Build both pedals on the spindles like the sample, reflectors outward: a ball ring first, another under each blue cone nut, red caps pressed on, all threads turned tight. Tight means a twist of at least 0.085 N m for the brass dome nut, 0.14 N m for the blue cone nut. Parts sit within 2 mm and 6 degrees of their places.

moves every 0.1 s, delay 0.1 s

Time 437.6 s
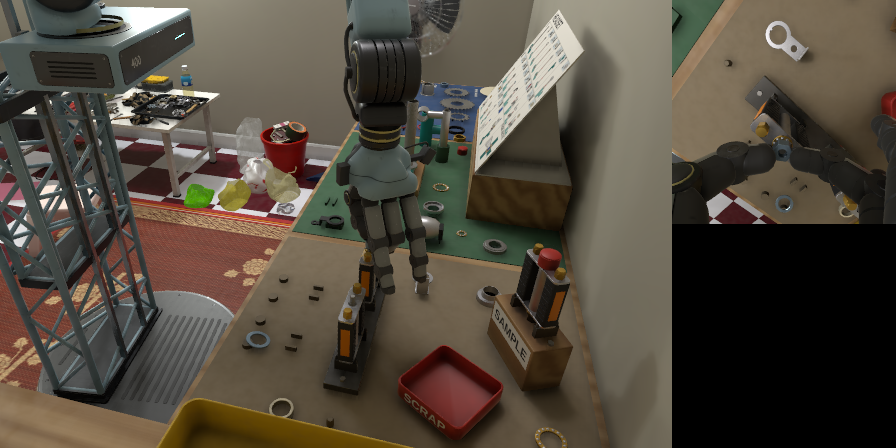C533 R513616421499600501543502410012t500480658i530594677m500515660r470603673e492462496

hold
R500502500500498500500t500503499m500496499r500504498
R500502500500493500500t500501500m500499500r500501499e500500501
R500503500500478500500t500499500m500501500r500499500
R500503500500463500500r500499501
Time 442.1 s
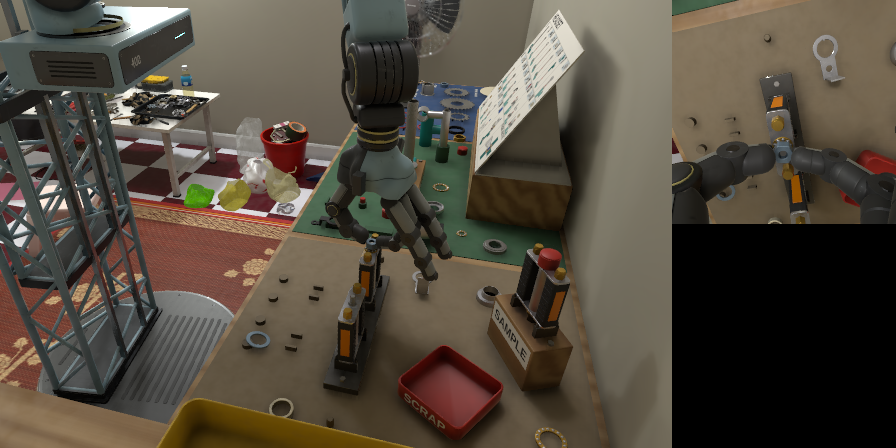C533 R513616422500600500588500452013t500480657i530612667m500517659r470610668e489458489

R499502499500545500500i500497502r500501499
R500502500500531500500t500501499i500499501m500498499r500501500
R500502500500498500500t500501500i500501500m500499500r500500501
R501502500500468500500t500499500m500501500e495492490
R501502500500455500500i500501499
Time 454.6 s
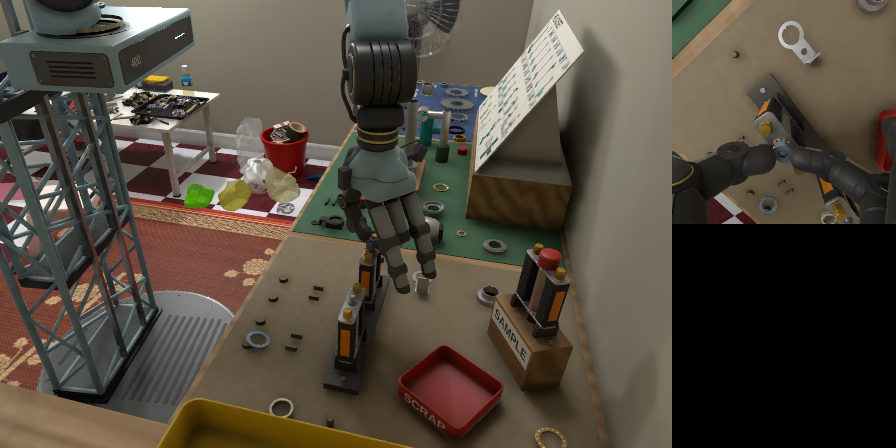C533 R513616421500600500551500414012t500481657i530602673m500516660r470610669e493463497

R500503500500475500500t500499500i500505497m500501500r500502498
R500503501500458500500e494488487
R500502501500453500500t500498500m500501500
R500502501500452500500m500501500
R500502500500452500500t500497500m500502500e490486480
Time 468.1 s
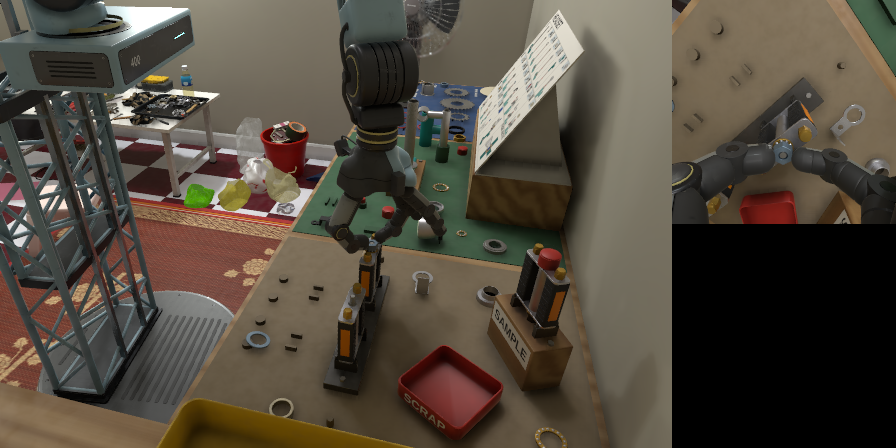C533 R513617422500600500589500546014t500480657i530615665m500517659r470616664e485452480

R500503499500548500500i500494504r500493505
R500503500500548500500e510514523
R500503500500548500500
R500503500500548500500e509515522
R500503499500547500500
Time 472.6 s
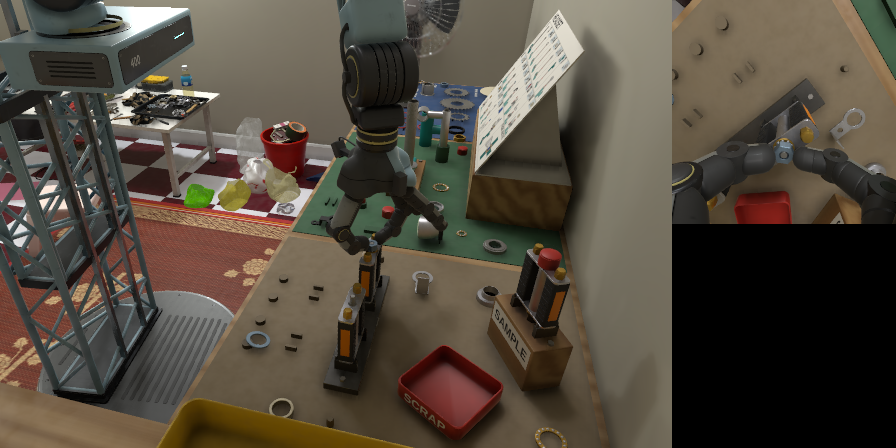C533 R513617422500600500583500556015t500480658i530624658m500518660r470624658e485453480

Rt500503499i500494505r500492506
R500501500500501500500i500492506m500497499r500494505
R500502500500514500500i500493505
R500502500500533500500i500493505r500502498
R501502500500545500500i500495503e511512523
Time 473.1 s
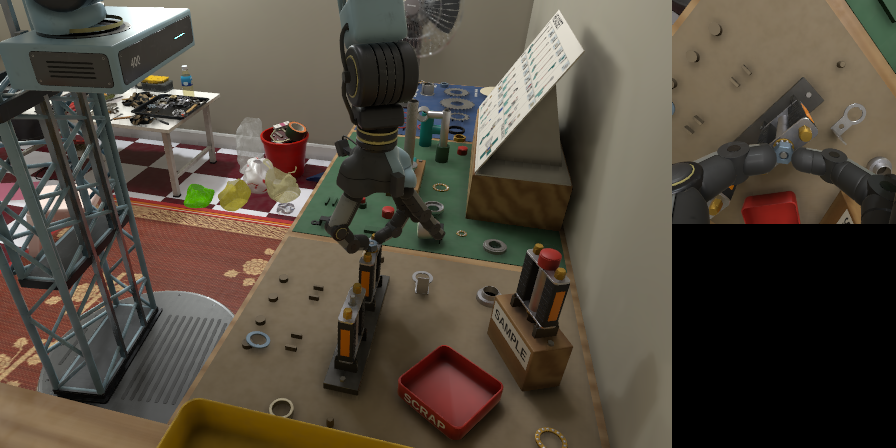C533 R513617422500600500590500544013t500481657i530613666m500517659r470614666e486453482

R500502500500548500500
R500503499500548500500
R500503499500548500500e509514521
R500502499500547500500
R500502499500546500500e508515520
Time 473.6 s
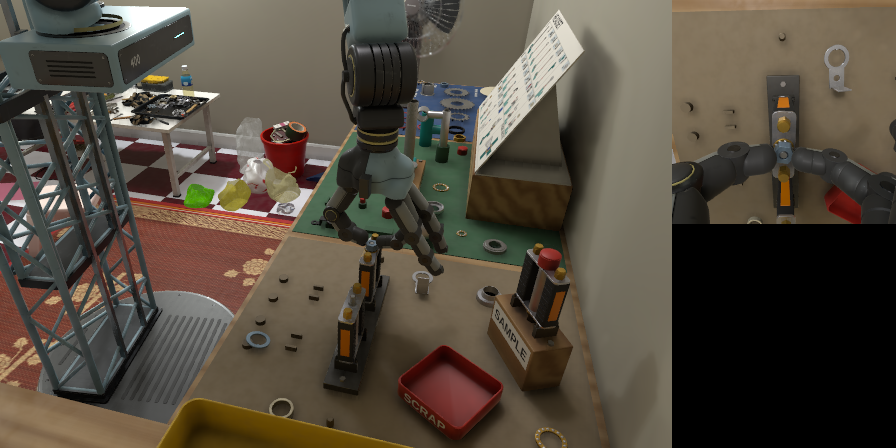C533 R513617422500600500595500468013t500481657i530608669m500517659r470610669e491460492

R499502499500545500500
R499502499500545500500
R499503499500535500500t500501499m500498499r500504497e505511513
R499502499500502500500t500501500m500499500r500501499
R500502500500471500500t500499500m500501500r500501500
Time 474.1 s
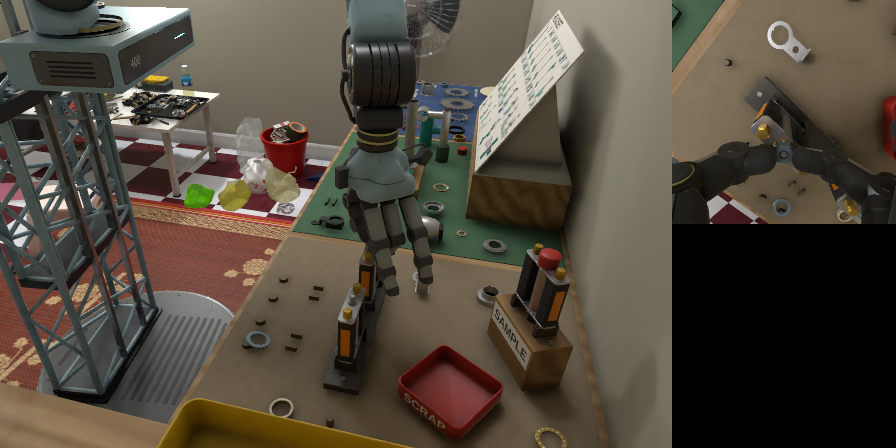C533 R513617422500600500545500411013t500481657i530608669m500517659r470609669e494467501

R500502500500457500500e494487485
R500502500500454500500t500498500m500501500
R501502500500454500500t500498500m500502500r500501500e493487484
R500502500500454500500t500497500m500502500
R499501500500454500500
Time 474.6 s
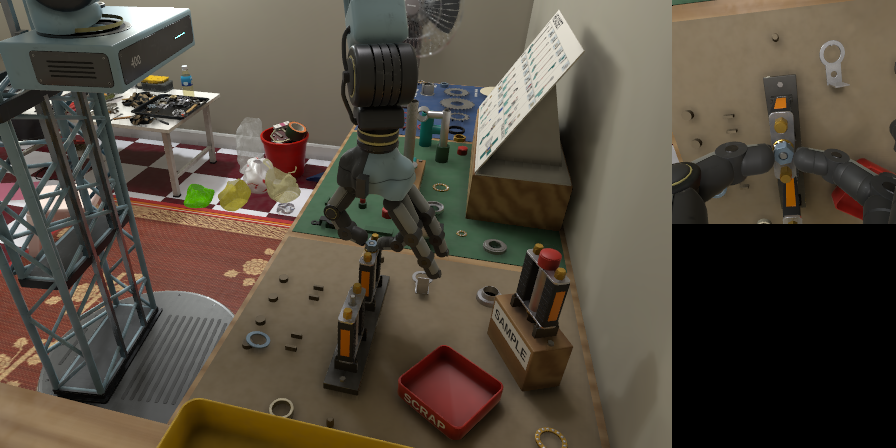C533 R513617422500600500592500460016t500479657i530608669m500519659r470610669e492461494

R500500501500454500500t500503501i500516488m500499501r500514488e490486482
R500500500500453500500t500505501m500496501
R500501500500453500500e490487480
R500501500500467500500t500499500m500495500
Rt500500499m500499499
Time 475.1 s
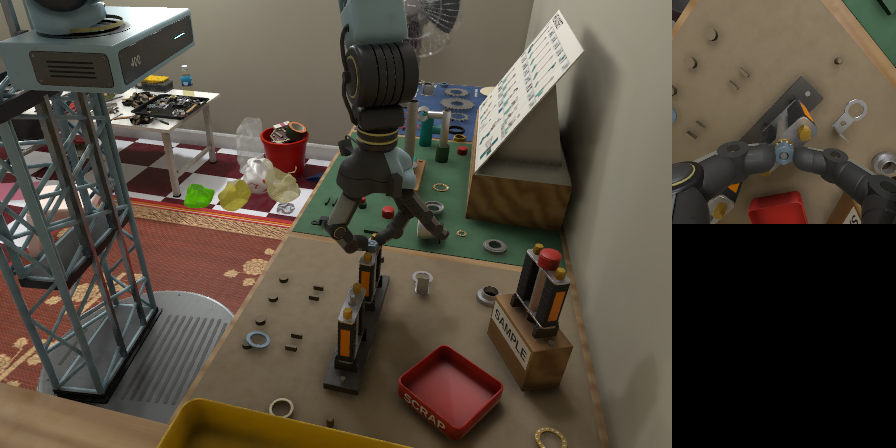C533 R513617422500600500587500550014t500481658i530623658m500518660r470618663e486454483

R501502500500512500500t500501498i500498502m500496497r500504496
R500502500500534500500t500503499i500495505r500501499e507509517
R500502500500546500500t500503499i500493506r500499500
R500501500500548500500i500492506m500497499r500499501e510513524
R500501500500548500500
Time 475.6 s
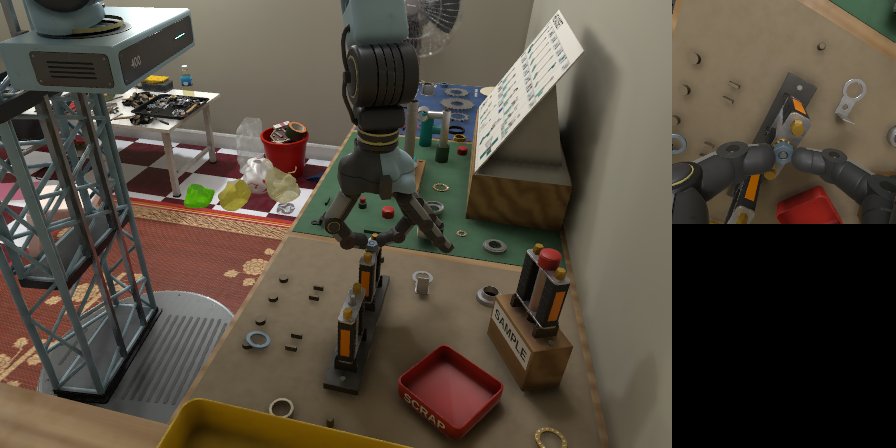C533 R513617422500600500600500509013t500480657i530619662m500517659r470615665e488456487

R499502500500547500500i500494504r500502499e509513521
R499502500500546500500i500493505
R499502500500545500500e507513519
R499502499500545500500m500496499r500499500
R499502499500545500500r500498501
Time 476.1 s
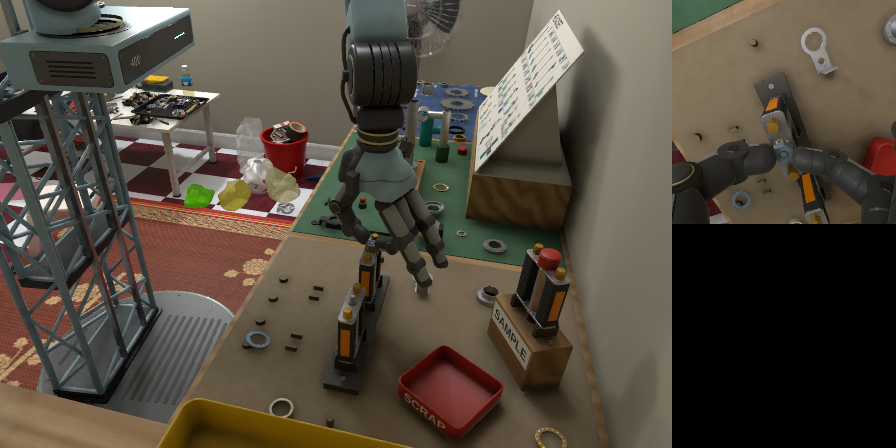C533 R513617422500600500572500431013t500481657i530609669m500517659r470616665e493463497

R499502499500531500500t500501499m500498499r500499500e505510512
R499502500500497500500t500501500i500501499m500499500r500501499
R500502500500468500500t500499500m500501500r500501499
R500502500500456500500r500500501e493487486
R500502500500455500500t500498500m500502500
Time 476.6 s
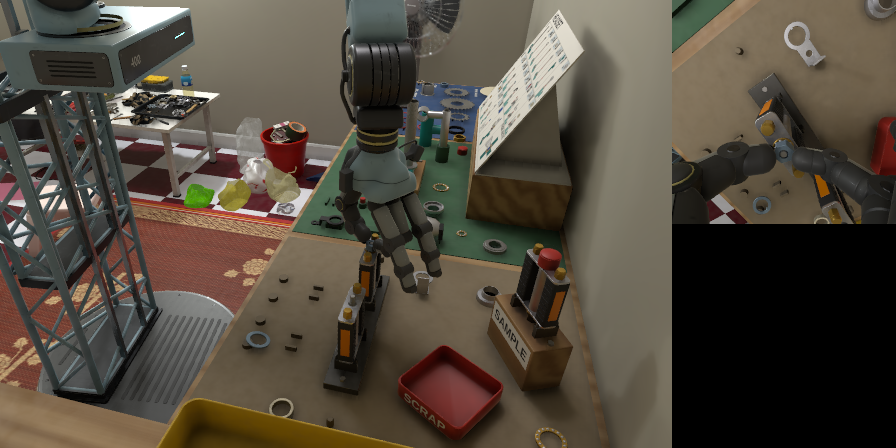C533 R513617421500600500569500428014t500480657i530609669m500518659r470615665e494465499

R500502501500455500500t500498500m500502500r500501500
R500501500500454500500t500497500m500502500e492486483
R500501500500454500500
R501501501500453500500t500503501i500515488m500498501r500509492e491486482
R500501500500453500500t500506501m500496501r500509492
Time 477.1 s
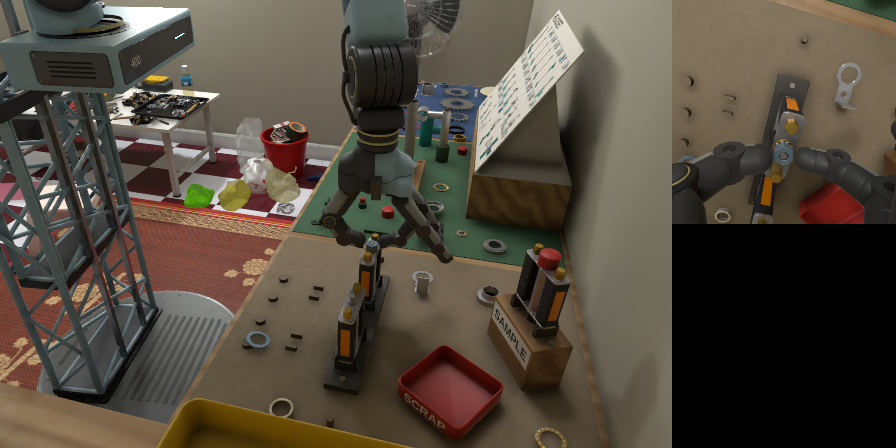C533 R513617422500600500600500503020t500477657i530610668m500520659r470616665e490458490

R499501500500454500500i500513490e490487480
R500501501500469500500t500500499m500499499
R500501501500489500500t500501498i500500501m500497497r500499501
R501502500500515500500t500502498i500495505m500495497r500493506
R500501499500536500500i500493506e508509518
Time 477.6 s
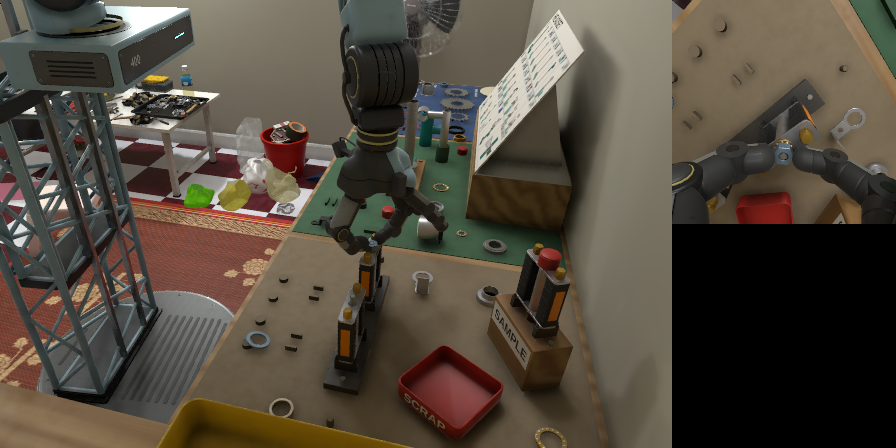C533 R513617422500600500585500552014t500480658i530625657m500517659r470624658e486454482

R500501500500546500500i500493506m500497500r500492506
R500502500500548500500m500497499r500493505e510514523
R500502499500548500500i500495504r500493505
R500503499500547500500i500497502r500493504e509515521
R499503500500547500500
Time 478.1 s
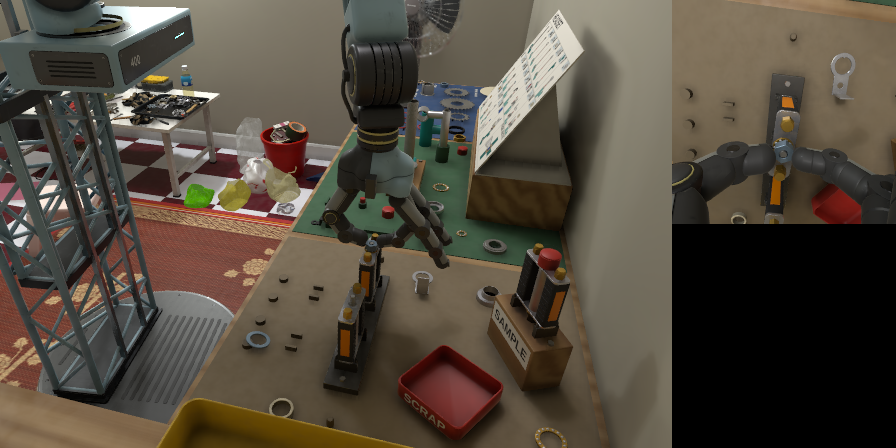C533 R513617422500600500598500481014t500480657i530617664m500517659r470613666e491459492

R499502500500547500500i500499501r500496502
R499502500500546500500i500497502r500499501e507514518
R499503499500543500500t500503499m500495499r500498502
R500503500500529500500
Ri500496502r500496503
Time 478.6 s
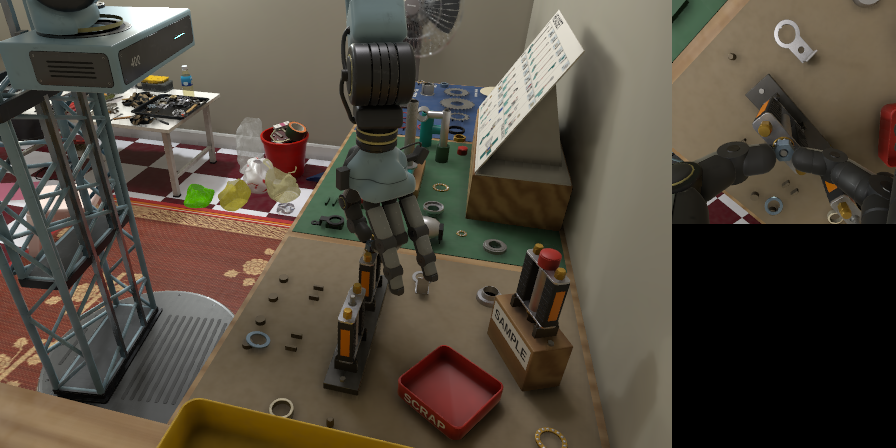C533 R513617421500600500548500412013t500481657i530611668m500517659r470607670e494467501

Ri500495503r500495502
R500503500500500500500t500504498i500494504m500495498r500495502
Ri500495503r500498501
R500503500500498500500t500501499i500499500m500498499r500502500
R500503500500496500500t500499500i500503498m500501500r500503499
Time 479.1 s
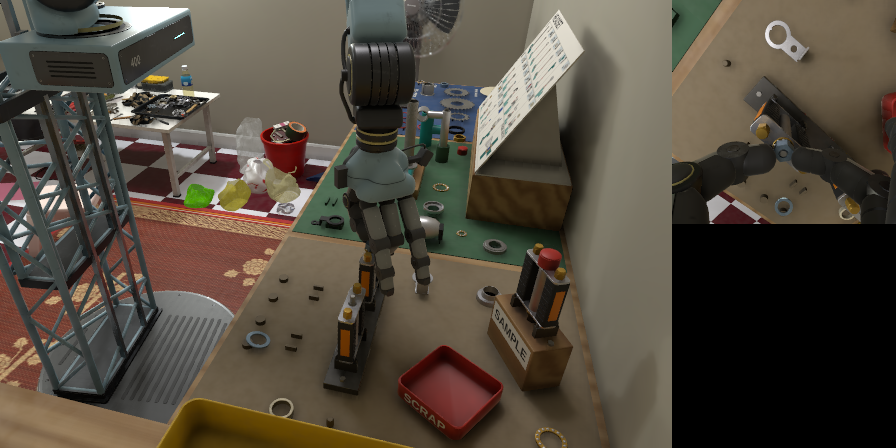C533 R513617421500600500543500410013t500480657i530605671m500517659r470602673e495467501

R500503500500496500500i500505497r500502499
R500502500500494500500t500499500
R500502500500480500500t500498500m500502500e493486483
R500502500500464500500t500496500m500503500
R500502500500456500500m500503500
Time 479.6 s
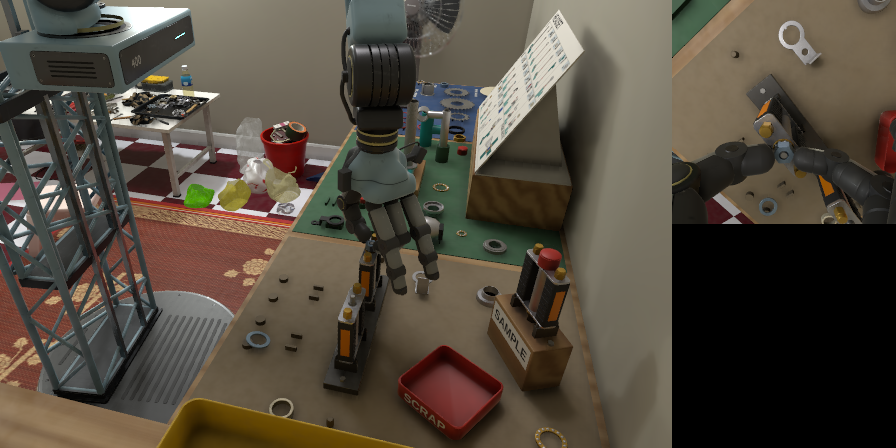C533 R513617422500600500563500423017t500479657i530609669m500519659r470605671e493465498

R501502501500454500500t500497500
R501502501500453500500t500499501i500508495r500510494
R500501499500453500500i500512492m500501501r500514490e491487481
R500502500500453500500t500502501i500514489m500500501r500518487
R501502502500452500500t500506500m500496500
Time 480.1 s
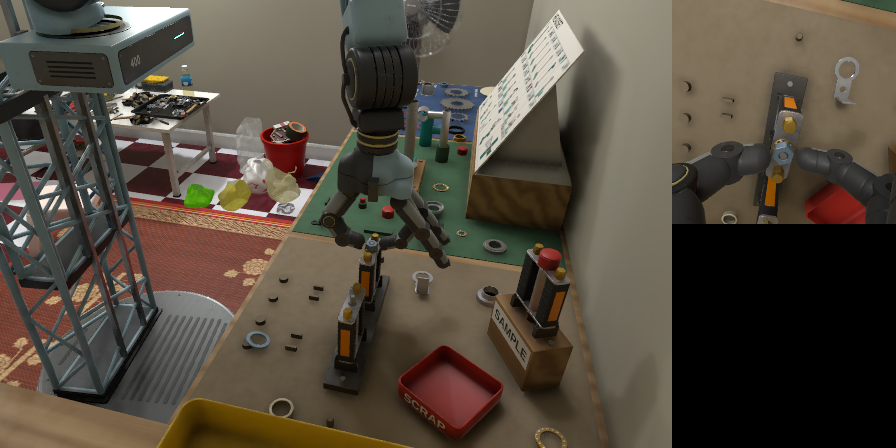C533 R513618422500600500600500497023t500476658i530618663m500522660r470615665e488457486

R500502500500452500500m500495500e489488479
R499501500500465500500t500499500m500495500
Rt500498500m500499501
R501502501t500504497i500500499m500493496r500498501
R500502500500503500500t500512494i500497503m500484490r500493506
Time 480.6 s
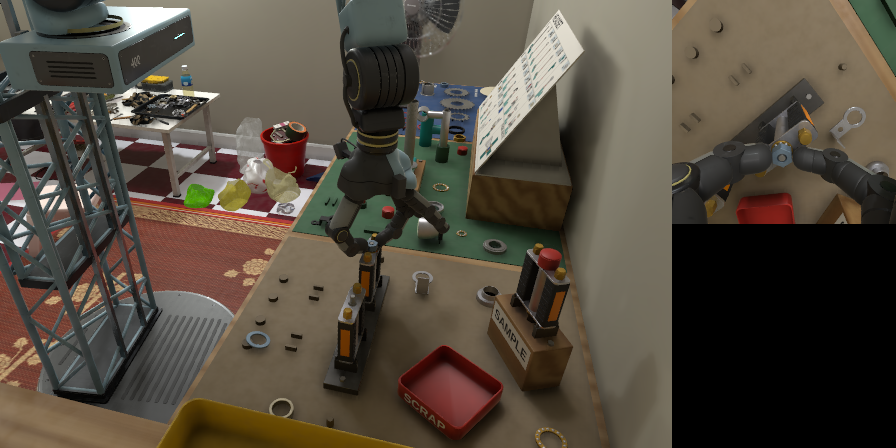C533 R513618422500600500585500553018t500477658i530624658m500518661r470624657e484452477

R500501499500515500500t500518490i500493506m500476484r500493506
R500501499500531500500i500492506m500476485r500492506
R501501500500541500500t500517491i500491507m500475485r500492506e510510522
R500502500500543500500i500492505r500492506
R500502500500543500500i500493505r500492505
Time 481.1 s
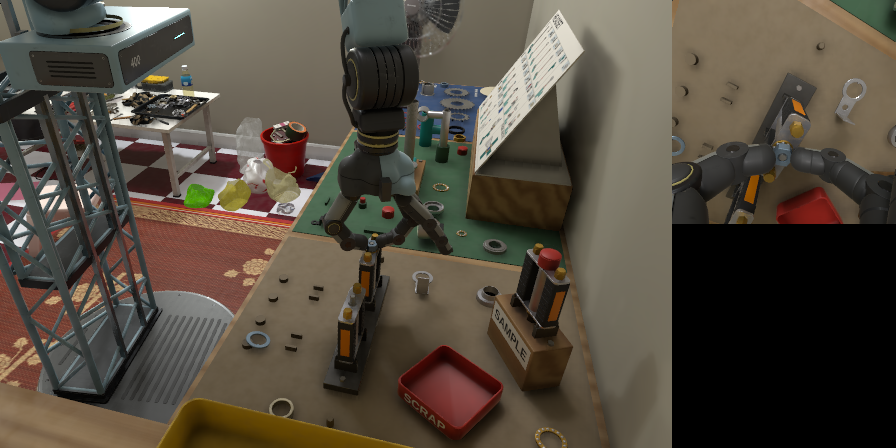C533 R513618422500600500600500509012t500480657i530613667m500516659r470613666e487455482

R500502500500543500500r500492505e509512521
R500502500500543500500i500493504r500492505
R500503500500543500500i500497502m500475484r500492505
R500503500500544500500i500498501r500492504e508513519
R500503499500543500500i500497501r500495502
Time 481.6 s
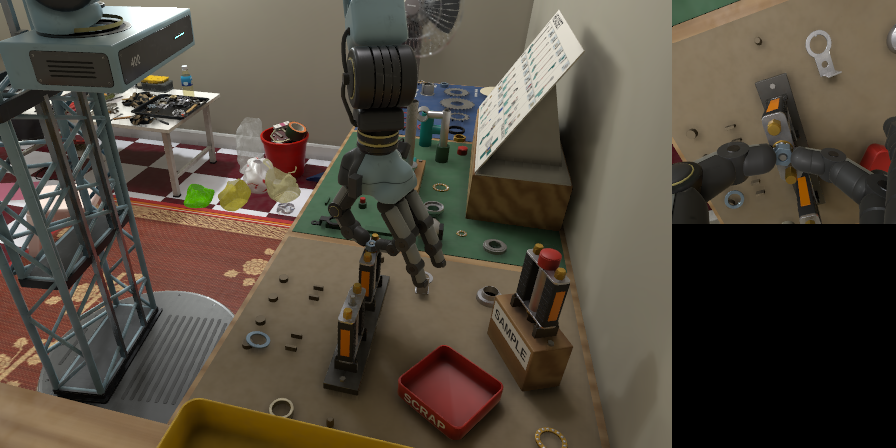C533 R513618422500600500582500443012t500481657i530604672m500516659r470603673e491461492

R500503500500531500500i500498501r500497501
R500503500500514500500i500497501r500497501
Ri500496502m500474483
hold
Rt500515492i500496502m500476485
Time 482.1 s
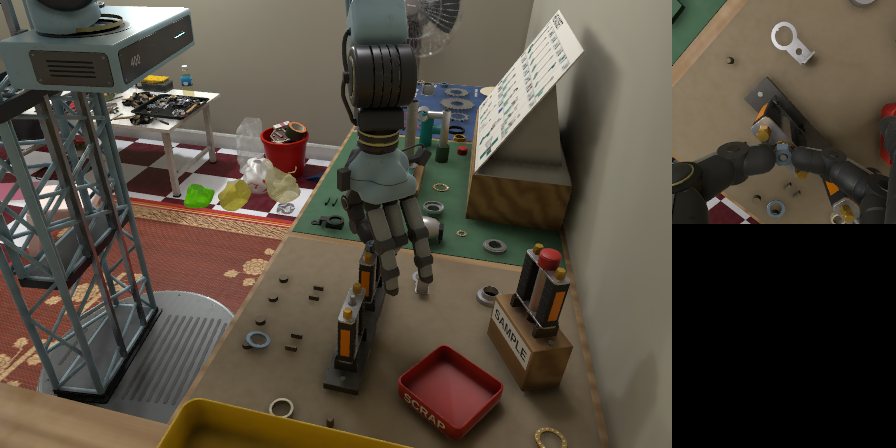C533 R513618422500600500550500414013t500480657i530600674m500517660r470596676e493464497

R499504499500500500500t500507497i500499500m500488494
R499504499500498500500t500499500i500502499m500499500r500501500
R499504499500496500500m500501500e501503501
R499504499500495500500t500499500e500501501
R499503500500483500500t500499500m500501500e498496495
R499502500500467500500t500498500m500502500
